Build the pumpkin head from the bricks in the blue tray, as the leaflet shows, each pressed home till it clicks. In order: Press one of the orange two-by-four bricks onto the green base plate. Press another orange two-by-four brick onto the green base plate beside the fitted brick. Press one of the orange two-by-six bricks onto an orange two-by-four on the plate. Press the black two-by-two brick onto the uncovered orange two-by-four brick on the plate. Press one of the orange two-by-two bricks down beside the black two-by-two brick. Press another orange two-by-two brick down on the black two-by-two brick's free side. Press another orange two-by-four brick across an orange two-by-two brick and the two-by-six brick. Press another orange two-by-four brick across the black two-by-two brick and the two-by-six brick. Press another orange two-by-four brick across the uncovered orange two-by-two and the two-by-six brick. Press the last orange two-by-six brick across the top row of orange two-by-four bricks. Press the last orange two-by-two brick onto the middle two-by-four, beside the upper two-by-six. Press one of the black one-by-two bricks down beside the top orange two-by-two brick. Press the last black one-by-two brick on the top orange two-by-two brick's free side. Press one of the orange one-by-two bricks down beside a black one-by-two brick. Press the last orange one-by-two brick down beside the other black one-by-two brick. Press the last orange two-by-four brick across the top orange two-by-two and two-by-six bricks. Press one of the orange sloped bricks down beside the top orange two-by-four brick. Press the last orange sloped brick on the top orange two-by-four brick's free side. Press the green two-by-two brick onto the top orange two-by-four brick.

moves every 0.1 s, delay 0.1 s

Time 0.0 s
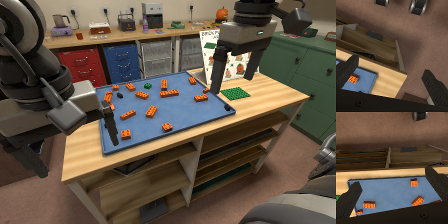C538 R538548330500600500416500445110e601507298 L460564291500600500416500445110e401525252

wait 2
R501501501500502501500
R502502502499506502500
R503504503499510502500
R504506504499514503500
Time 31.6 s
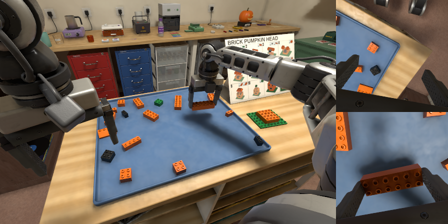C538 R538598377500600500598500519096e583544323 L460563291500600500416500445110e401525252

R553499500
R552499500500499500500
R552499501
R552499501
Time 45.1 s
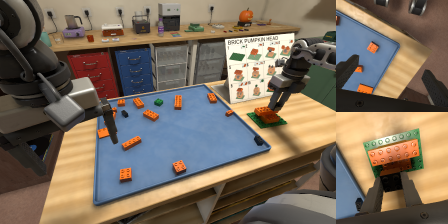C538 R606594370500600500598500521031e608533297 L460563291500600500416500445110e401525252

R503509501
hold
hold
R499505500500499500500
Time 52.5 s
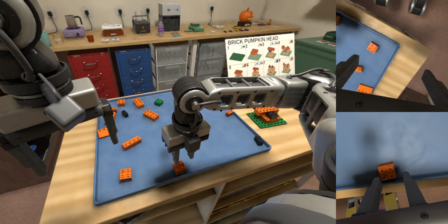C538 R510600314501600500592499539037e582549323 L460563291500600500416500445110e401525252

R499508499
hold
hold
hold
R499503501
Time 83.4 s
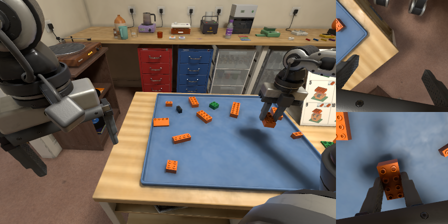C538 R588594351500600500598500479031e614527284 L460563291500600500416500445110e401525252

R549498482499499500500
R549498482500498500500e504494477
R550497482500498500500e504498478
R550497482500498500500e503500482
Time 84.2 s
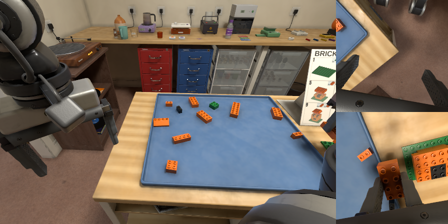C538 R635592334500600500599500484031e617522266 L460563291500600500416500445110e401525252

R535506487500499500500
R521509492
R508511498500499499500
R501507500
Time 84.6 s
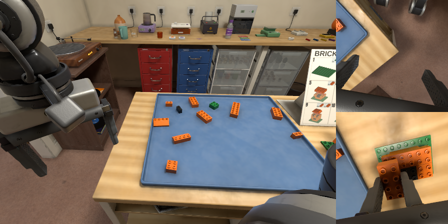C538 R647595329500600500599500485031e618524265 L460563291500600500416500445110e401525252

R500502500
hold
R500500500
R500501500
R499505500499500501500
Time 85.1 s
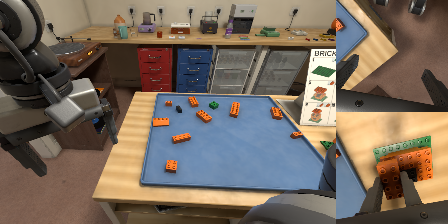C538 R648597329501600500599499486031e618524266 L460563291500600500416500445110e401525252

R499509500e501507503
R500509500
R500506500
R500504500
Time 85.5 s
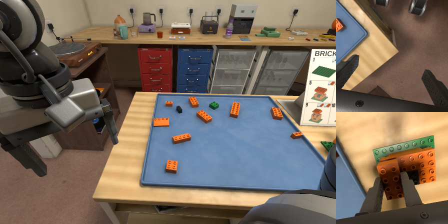C538 R647599329500600499599500486031e618526266 L460563291500600500416500445110e401525252

R499505500
R499508499
R498514498
R498518497499500501500
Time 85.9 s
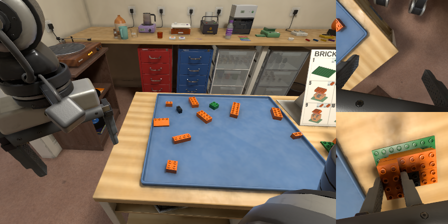C538 R648601329500600500599500486031e618526267 L460563291500600500416500445110e402525253

R497519497
hold
R497518497
R498511498
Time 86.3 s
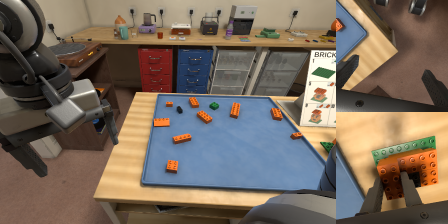C538 R648602330501600501599499486031e619527267 L460563291500600500416500445110e402525253

R499504499
R499503500
R499502499
hold
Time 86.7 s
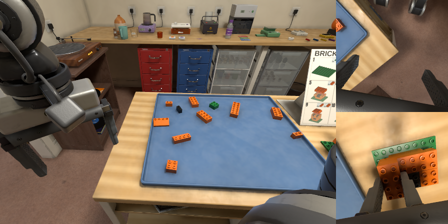C538 R647601329500600501599500486031e618526266 L460563291500600500416500445110e401525252

hold
R500500500500500500500
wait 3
R500500500500500500540
R500500500500500500540
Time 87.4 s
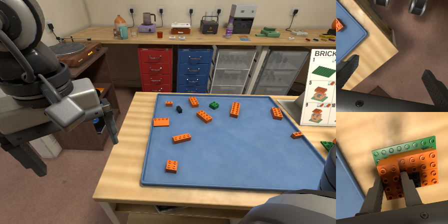C538 R647601329500600501599500486031e618526266 L460563291500600500416500445110e401525252

R500500500500500500531
hold
R500498500
R500490500499500501500
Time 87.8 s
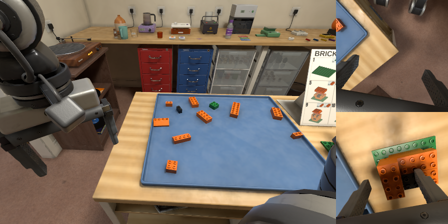C538 R647601329500600501599500486076e618526266 L460563291500600500416500445110e401525252

R497483501
R491482503499502500500
R481485508499504500500
R466491514500507500500
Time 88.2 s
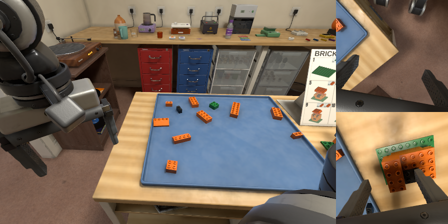C538 R646595330499600499599500485076e618524266 L460563291500600500416500445110e401525252

R455497518500510500500e499497505
R452501519500511500500
R451503520500511500500
R450503521500512500500
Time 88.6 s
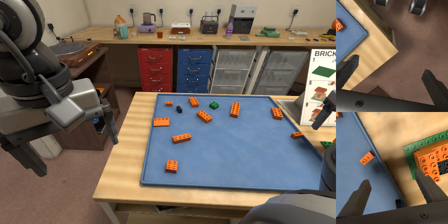C538 R628593337500600499596500472076e617522268 L460563291500600500416500445110e401525252

R450503520500512501500
R451504520500511501500e497508521
R451504520500511500500
R451503521500512500500
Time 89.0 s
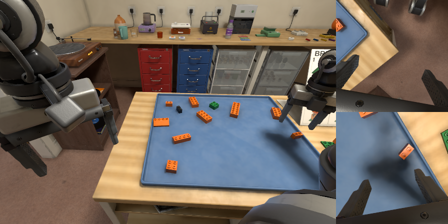C538 R606594346499600499590500456076e616523277 L460563291500600500416500445110e401525252

R451503520500512500500
R451503519500511500500
R451503520500511500500
R451504520500511501500
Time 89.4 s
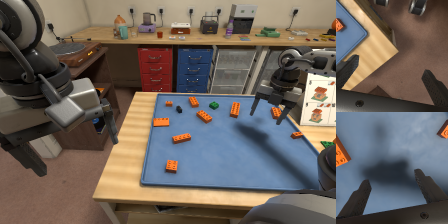C538 R585596355500600499581500441076e612528290 L460563291500600500416500445110e401525252

R451504520500512501500
R451503520500512500500
R451503520500511500500
R451504520500511500500
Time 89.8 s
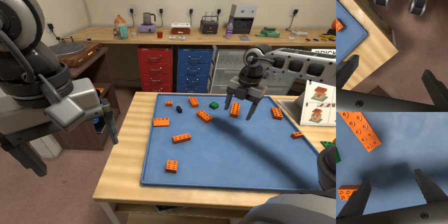C538 R563597364499600499569500428076e604537305 L460563291500600500416500445110e401525252

R453505519500511500500
R458507517500509500500e469514525
R469510513500507500500e476507518
R484512507501504500500e487505509
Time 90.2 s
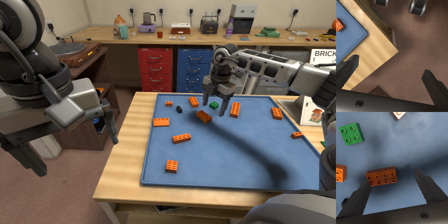C538 R543600372499600498557499418076e590546318 L460563291500600500416500445110e401525252

R494511503
R499507500
hold
hold
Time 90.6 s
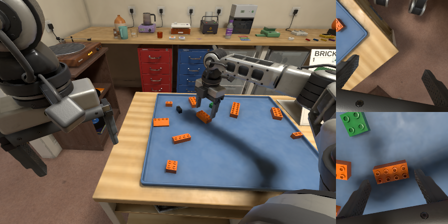C538 R538604374499600499554500416076e586547320 L460563291500600500416500445110e401525252

R501507501
R501514502500501499500
R501516501
R500514500501500500500
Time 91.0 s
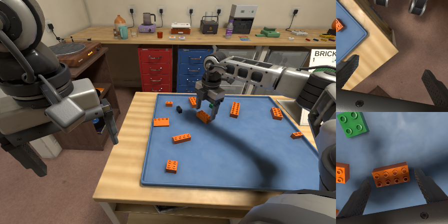C538 R538607374500600499553500415076e586548320 L460563291500600500416500445110e401525252

R500508500
hold
hold
R500500500500500500460
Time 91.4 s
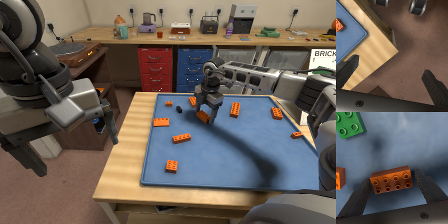C538 R538611374500600500553500415076e586549320 L460563291500600500416500445110e401525252

R500500500500500500460
R500500500500500500460
R500500500500500500490
R500499500500500500490
R501492500500500500490
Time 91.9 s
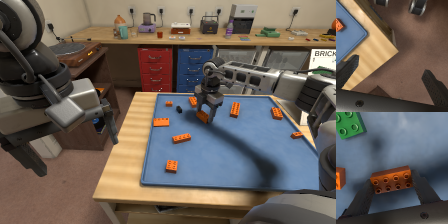C538 R538611374500600500553500415063e586549320 L460563291500600500416500445110e401525252

R503483499
R513480495500502500500
R526481490500505500500
R540485485499507500500
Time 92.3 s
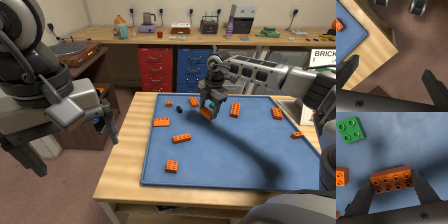C538 R543604373500600500551500414063e588547319 L460563291500600500416500445110e401525252

R548490481499508500500
R551493480500509500500
R551493480500509500500
R551494480499509500500
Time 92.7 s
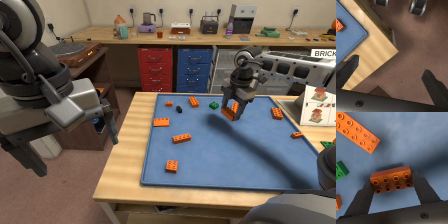C538 R563599365500600500540501408063e602539307 L460563291500600500416500445110e401525252

R551494480499509500500
R551494480500508500500e517481466
R551494480500508499500
R551494480500509500500
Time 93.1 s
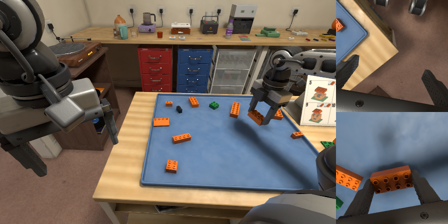C538 R586596356500600500528500404063e611528292 L460563291500600500416500445110e401525252

R552494480500509500500
R552494480499509499500
R551494480499509499500e505492476
R551494480500509500500
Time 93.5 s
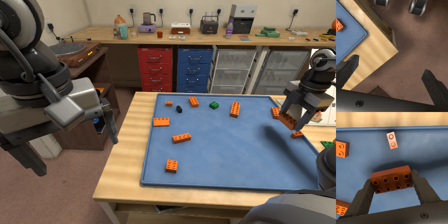C538 R609594347500600499514499401063e615521279 L460563291500600500416500445110e401525252

R551494480500509500500
R551494480500509499500
R551494480500509499500
R551494480500508500500e502503491
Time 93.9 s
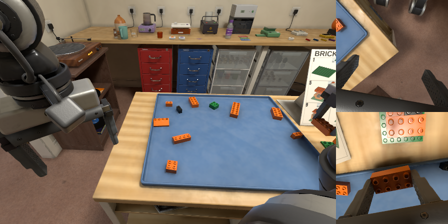C538 R631591338500600500501500400063e616519270 L460563291500600500416500445110e401525252

R550495481500508500500e502506496
R546498483500508499500e502508500
R538502485500507499500e501506503
R523508491e501506504
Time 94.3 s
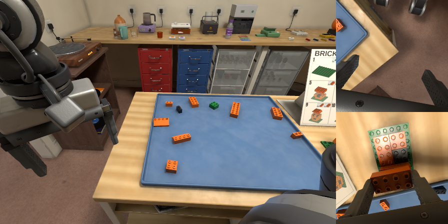C538 R652590330500600500488500401063e617521268 L460563291500600500416500445110e401525252

R509511497
R502508500
R500503500499501500500
hold
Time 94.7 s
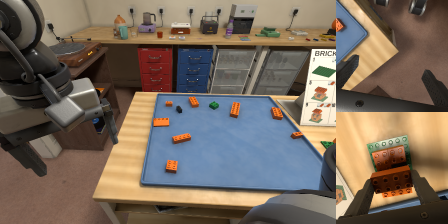C538 R656593328500600500487500401063e617523269 L460563291500600500416500445110e401525252

R500500500500500500500
R500500500
R498504500501500501500
R497508500
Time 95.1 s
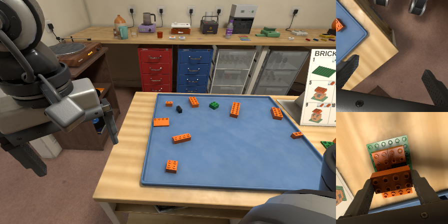C538 R656594328500600500486500401063e617523270 L460563291500600500416500445110e401525252

R498511500
R498512500
R499510501
R500507501
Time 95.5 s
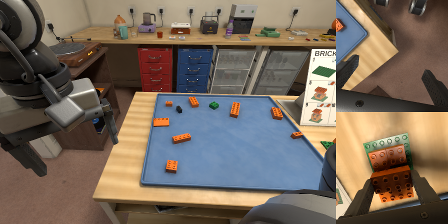C538 R655598328499600500486500401063e617525269 L460563291500600500416500445110e401525252

R500504500
R499504500
R499508499
R498513499
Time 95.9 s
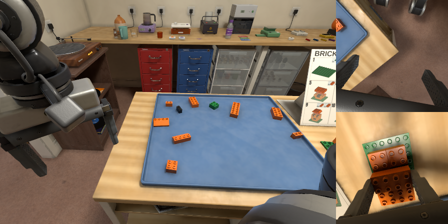C538 R655600328500600500486500401063e617525270 L460563291500600500416500445110e401525253

R498518499
R497521499
R498518500
R498516500
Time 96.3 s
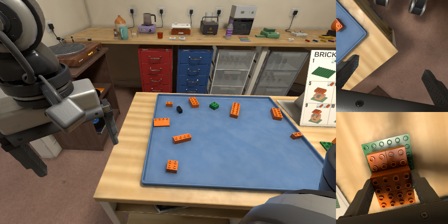C538 R656601329500600500486500401063e618526271 L460563291500600500416500445110e402525253

R499510500
R500503501
R500502501
R500502501500500501500
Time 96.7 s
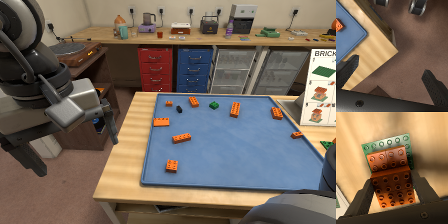C538 R655601328500600500486500401063e618525270 L460563291500600500416500445110e401525253

hold
hold
R500501500500500500500
hold
hold
hold
R500500500
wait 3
R500500500500500500513
hold
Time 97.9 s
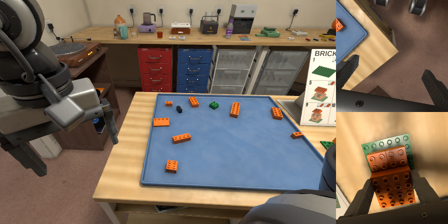C538 R655601328500600500486500401063e617525270 L460563291500600500416500445110e401525252

hold
hold
R500499500
R500492500500500501500
R499485500
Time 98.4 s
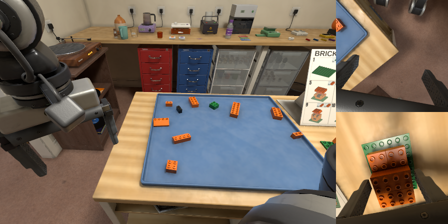C538 R655601328500600500486500401076e617525270 L460563291500600500416500445110e401525252

R495483503
R487485509500501500500
R476490517500502500500
R467496524500503500500
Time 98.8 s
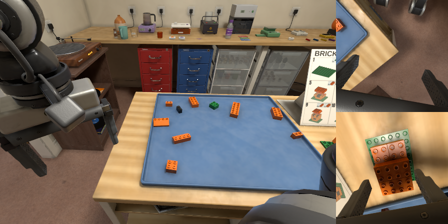C538 R653595329499600501485500401076e617522270 L460563291500600500416500445110e401525252

R462502529500504500500e498501514
R462505532500504500500e497504518
R465506535500504500500e496508525
R468506538500504501500
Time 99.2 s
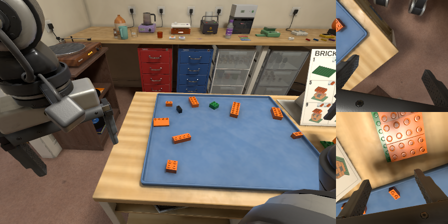C538 R637594342499600500480500402076e616521275 L460563291500600500416500445110e401525252

R474506542500504501500
R479506544500504500500
R483506547500504500500
R487507546500504500500
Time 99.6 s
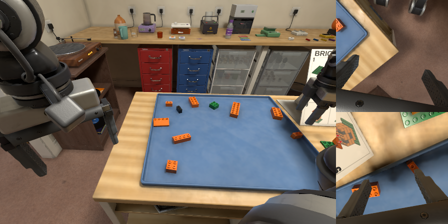C538 R625596360499600500474500404076e612528290 L460563291500600500416500445110e401525252

R489510540500503500500
R492512531500502499500
R496513518
R499511507
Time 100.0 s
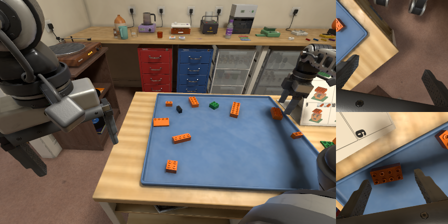C538 R620601377499600499469499405076e600540309 L460563291500600500416500445110e401525252

R501506501
hold
hold
R500501500
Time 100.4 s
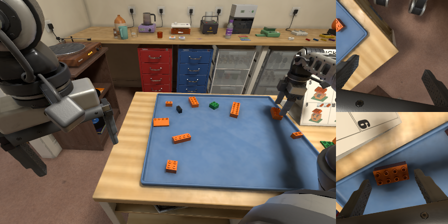C538 R619604379499600500469499405076e598542311 L460563291500600500416500445110e401525252

R500508501
R499514501
R499516501
R500514500
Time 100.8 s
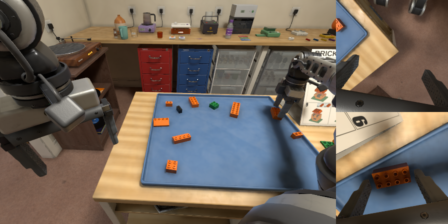C538 R619608379499600500469500405076e597543311 L460563291500600500416500445110e401525252

R500508500501500500500
hold
hold
hold
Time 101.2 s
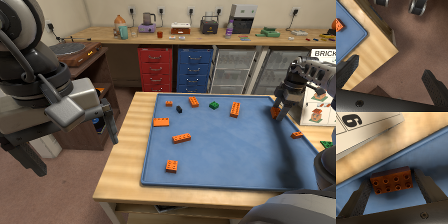C538 R619611379499600501469500405076e597544311 L460563291500600500416500445110e401525252

R499500501500500500460
R500500500500500500460
R500500500500500500460
R500500500500500500490
R500499500500500500490
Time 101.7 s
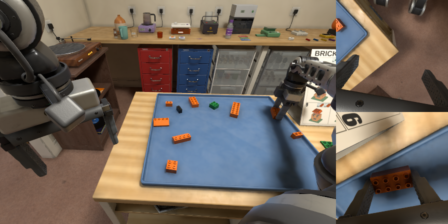C538 R619611379499600501469500405063e597544311 L460563291500600500416500445110e401525252

R500491500500500500490
R501483499
R503479491
R507479482500499500500
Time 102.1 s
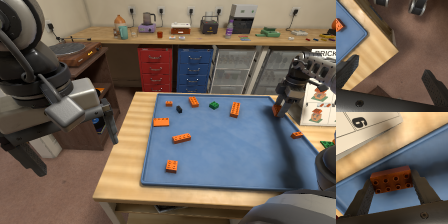C538 R620606379500600501469501405063e598543311 L460563291500600500416500445110e401525252

R514481468500497500500
R518484457499497500500e527469459
R520487452499497500500e523471456
R522490452500496501500e518475458
